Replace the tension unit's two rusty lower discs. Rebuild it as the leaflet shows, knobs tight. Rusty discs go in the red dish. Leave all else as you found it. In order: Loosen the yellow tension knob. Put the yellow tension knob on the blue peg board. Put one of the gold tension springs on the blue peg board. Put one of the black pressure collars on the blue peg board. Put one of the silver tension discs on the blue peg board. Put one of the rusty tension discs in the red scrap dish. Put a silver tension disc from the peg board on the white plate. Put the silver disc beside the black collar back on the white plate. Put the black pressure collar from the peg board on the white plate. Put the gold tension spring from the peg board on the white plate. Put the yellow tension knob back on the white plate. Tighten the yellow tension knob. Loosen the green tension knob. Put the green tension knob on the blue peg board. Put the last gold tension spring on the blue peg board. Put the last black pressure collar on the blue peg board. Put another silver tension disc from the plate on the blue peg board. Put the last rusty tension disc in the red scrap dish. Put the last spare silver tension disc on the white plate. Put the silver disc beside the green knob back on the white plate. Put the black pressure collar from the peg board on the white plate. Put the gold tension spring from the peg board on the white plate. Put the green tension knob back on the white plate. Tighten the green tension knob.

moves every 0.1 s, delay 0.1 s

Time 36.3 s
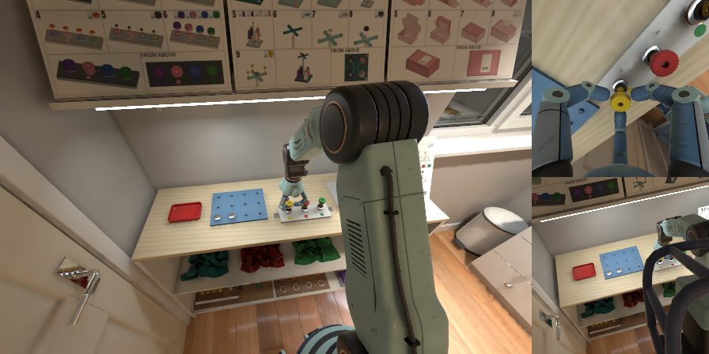C541 R524648376500600500533499406031t500477632i520512633m480511633e533527312 E475542

Rt500503500i496497500m500500499
Rt500499500i499500500m502499499
Rt500501498i496498497m505497497
Rt500503497i494497495m509495495
Rt500503498i496497497m506496497
R500500500500496500500i495497497m506496496
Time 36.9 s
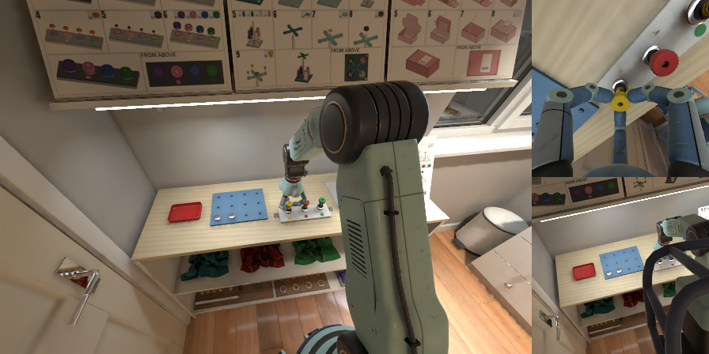C541 R524648376500600500533499406023t500481632i517509632m483510633e533527312 E475542

R500500500500478500500m507496496
R500499500500459500500
R500499501500450500500t500503498i494497497
R500500501500448500500t500504498i494496496m508497496
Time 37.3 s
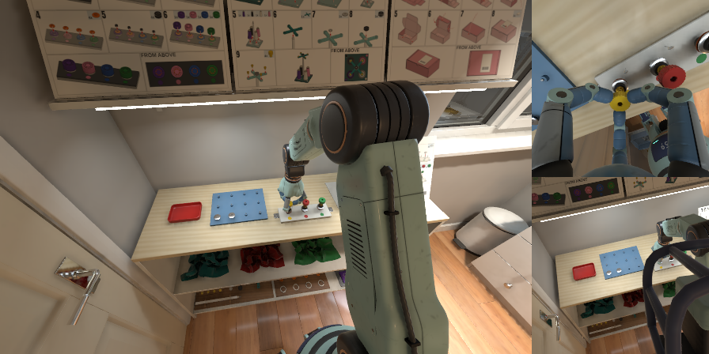C541 R524648376500600500568499427023t500480632i516509632m483509632e533527312 E475542

R500500500500447500500t500505498i493495496m509496495
R500499500500448500500t500505497i493495495m510496494
R500499500500447500500
R500499500500447500500
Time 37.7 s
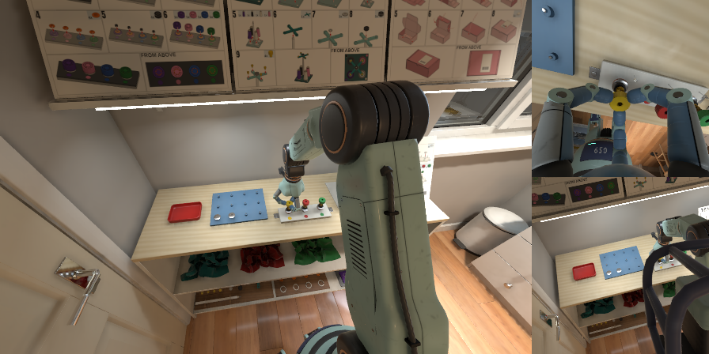C541 R524648376500600500600500506022t500481632i516509632m483508632e533527312 E475542

R500499500500448500500m509496495
R500499500500448500500
R500499500500448500500
R500499500500449500500
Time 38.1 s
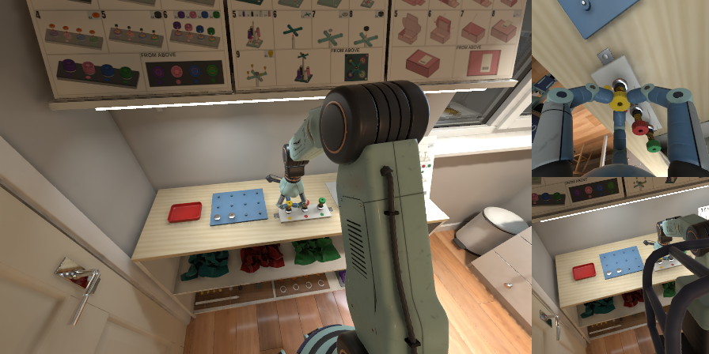C541 R524648376500600500574500568022t500481632i516509632m483508632e533527312 E475542

R501499500500447500500
R501499500500448500500
R500499500500448499500
R500499500500448499500
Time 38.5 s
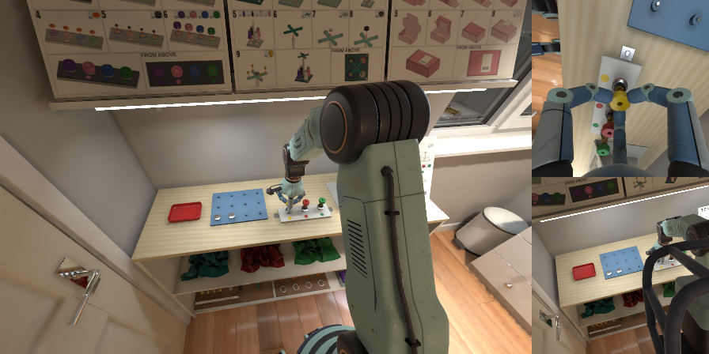C541 R524648376500600500504500600022t500481632i516509632m483508632e533527312 E475542

R501499500500447500500
R501499500499448500500
R501499500500449500500
R501499501500448500500
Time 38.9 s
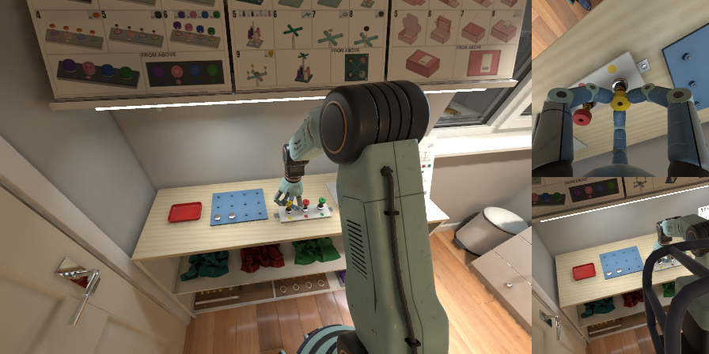C541 R524648376500600500433501574022t500481631i516509632m483508632e533527312 E475542

R501499501500447500500
R500499501500447500500
R500499500500449500500i493494495m509497495
R501499500500447499500
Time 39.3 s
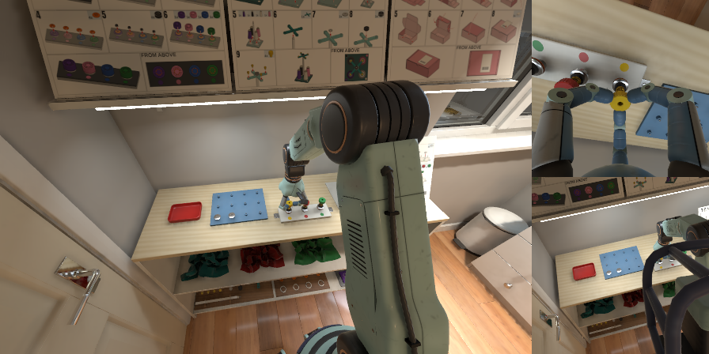C541 R524648376500600500400500505022t500481631i516509632m483508632e533527312 E475542

R501499501500448499500
R500499501500448500500
R500499501500448500500
R501499501500448500500
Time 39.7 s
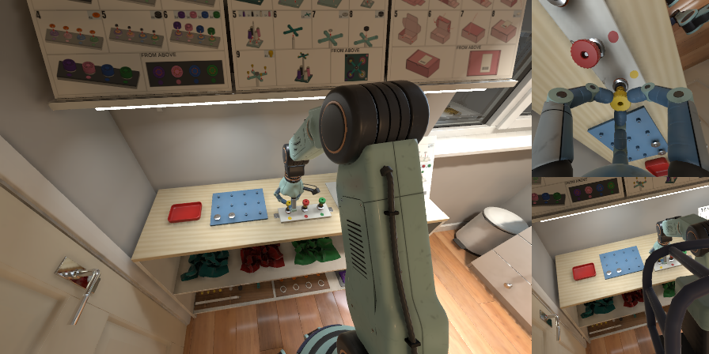C541 R524648376500600500433500426022t500481631i517509632m484509632e533527312 E475542

R500499500500448500500
R500499500500451500500
R501499501500469500500
R501499501500490500500
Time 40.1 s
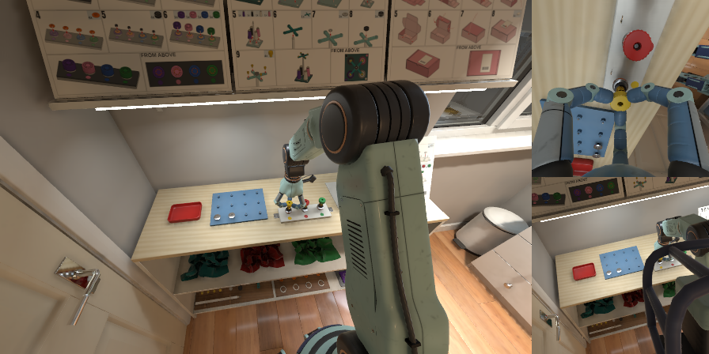C541 R524648376500600500489500401022t500481631i517509632m484509632e533527312 E475542

hold
Rt500504498i492495495m508495495
Rt500503498i494496496m506496496
Rt500501500i498499499m502499499
Rt500499500i501500500m500501500
Rt500497500i503501500m498502500
R500500500500500500500t500496500i504501500m498502500
